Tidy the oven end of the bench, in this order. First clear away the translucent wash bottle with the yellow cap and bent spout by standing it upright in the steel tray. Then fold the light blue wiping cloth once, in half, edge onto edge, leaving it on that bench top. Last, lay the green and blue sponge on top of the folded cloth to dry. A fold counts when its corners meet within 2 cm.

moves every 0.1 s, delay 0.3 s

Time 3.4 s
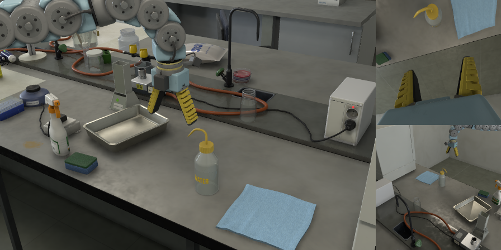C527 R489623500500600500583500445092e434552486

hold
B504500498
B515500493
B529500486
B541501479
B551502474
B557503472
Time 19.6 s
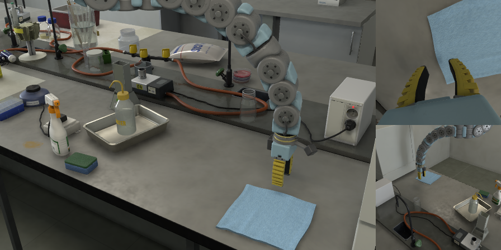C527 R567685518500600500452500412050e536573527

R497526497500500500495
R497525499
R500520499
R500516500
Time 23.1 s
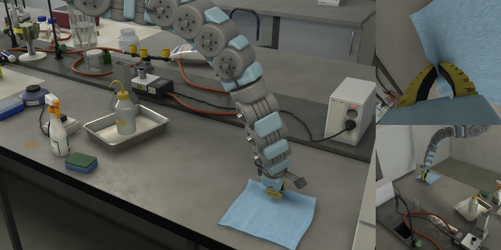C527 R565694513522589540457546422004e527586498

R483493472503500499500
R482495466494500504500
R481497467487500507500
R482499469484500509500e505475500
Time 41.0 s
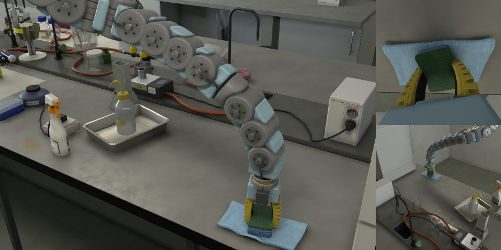C527 R548695481500600500596500472052e511592503

hold
R500500500
hold
R500499500500500500515
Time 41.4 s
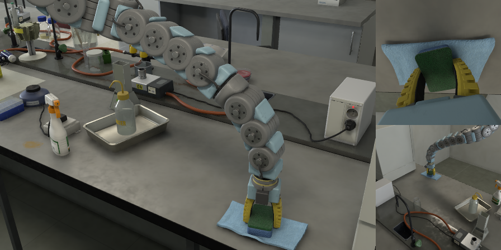C527 R548695481500600500596500472067e511592503

hold
R500494500
R500487500
R502476500
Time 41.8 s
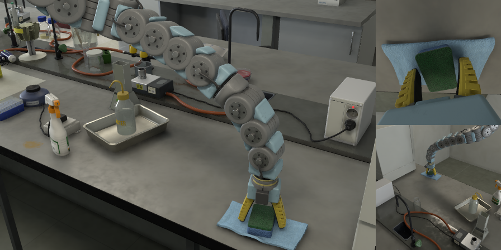C527 R548694481500600500596500472086e511591503

R501465500
R501457500
R501454500
R500456500
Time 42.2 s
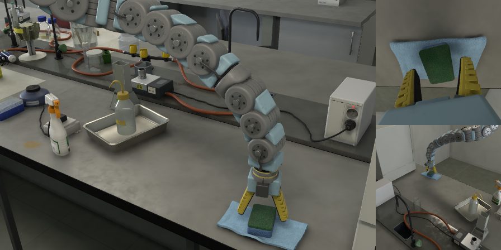C527 R548687481500600500596499472086e513584503

R501460500
R500470499e498477502
R500480499e500482499
R499489499e501489498
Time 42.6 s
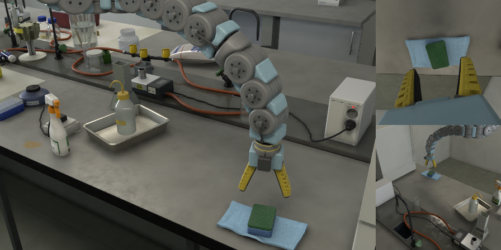C527 R548667481501600500596499472086e512566505

hold
hold
hold
hold
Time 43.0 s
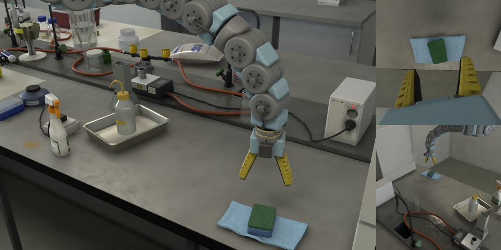C527 R548659481500600500596500472086e511558505

hold
hold
hold
hold
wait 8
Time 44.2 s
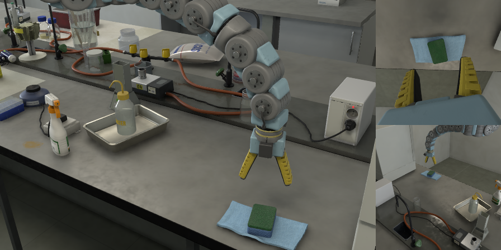C527 R548659481500600500596500472086e512558505

hold
hold
hold
hold
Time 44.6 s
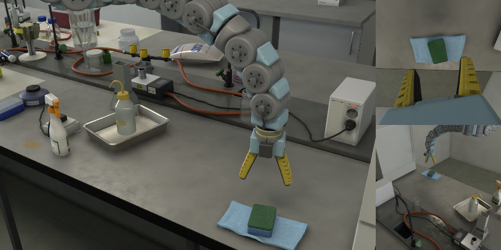C527 R548659481500600500596500472086e512558505

done
